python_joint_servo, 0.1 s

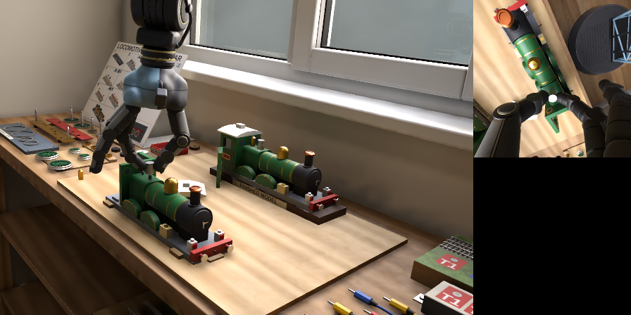R joints 44 38 57 131 -49 41 -113, 522 36 122, -5 2 -100, -96 29 6, 11, tips 0 -17 175, 30 95 176, 0 16 178, -30 95 176. Torso joints 478. Camera 260 -745 397, 47 83 -30, 88 -47 7
arm.servo_j([0.762, 0.664, 0.994, 2.283, -0.862, 0.714, -1.976])
arm.gripper.move(0.011)
arm.move_thumb(0.000, -0.017, 0.175)
arm.move_index(0.030, 0.095, 0.176)
arm.move_middle(0.000, 0.016, 0.178)
arm.move_ring(-0.030, 0.095, 0.176)
torso.move(0.478)

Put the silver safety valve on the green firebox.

arm.servo_j([0.750, 0.676, 0.985, 2.274, -0.862, 0.726, -1.976])
arm.gripper.move(0.000)
arm.move_thumb(0.000, -0.011, 0.173)
arm.move_middle(0.000, 0.005, 0.173)
